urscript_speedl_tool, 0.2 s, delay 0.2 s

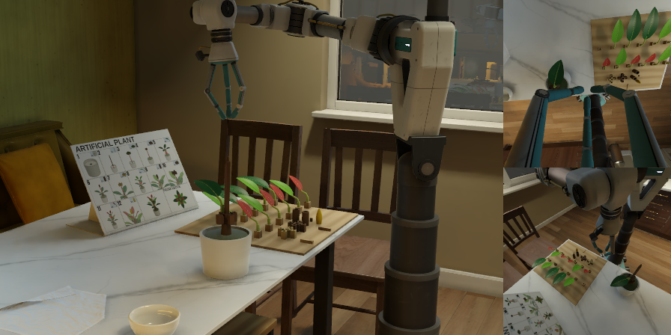R -63 304 2030, 9 99 -5, 89 -6 46, 16, tips 0 -14 200, 13 7 200, -12 7 199. Base. Camera 698, 0 22 98, 100 -1 0

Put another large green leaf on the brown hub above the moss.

speedl(in_tool([0.134, 0.061, 0.100, 0.08, -0.08, 0.71]), a=5)
rq_move(232)
set_thumb([0.000, 0.000, 0.000])
set_index([0.000, 0.000, 0.000])
set_middle([0.000, 0.000, 0.000])
set_base([0.000, 0.000, 0.00])
